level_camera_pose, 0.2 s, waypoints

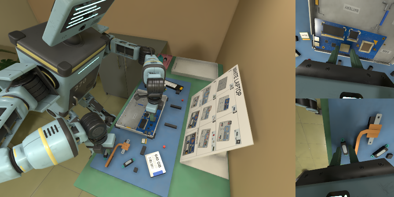R -187 618 279, 0 100 0, 100 0 -5, 23. L 34 596 465, 0 100 -1, 33 1 94, 35. Base. Camera 646, 0 71 71, 100 -1 0
R453655320500600500600500495023 L509649366500600499533501594035 B500500500

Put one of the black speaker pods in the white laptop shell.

L509647366
